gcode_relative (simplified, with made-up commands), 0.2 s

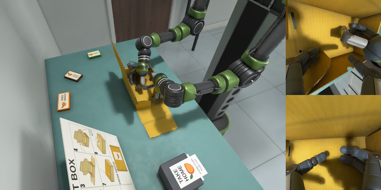R 548 -57 12, 46 15 -88, 2 -99 -15, 29, tips 0 -24 130, 12 23 130, -12 22 130. L 477 27 57, -2 -54 -84, -11 -84 53, 76, tips 0 46 146, 12 -46 147, -12 -48 146. Base. Camera 771 521 714, -27 -56 -78, -91 41 2

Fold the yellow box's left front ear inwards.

T1 G91 G1 X0.0 Y0.0 Z0.0 A0.0 B0.0 C0.0 S37.7
T1 M100 (middle) 0.0 1.0 -0.1
T2 G91 G1 X-11.1 Y-9.1 Z-0.4 A0.3 B0.1 C-0.4 S74.6
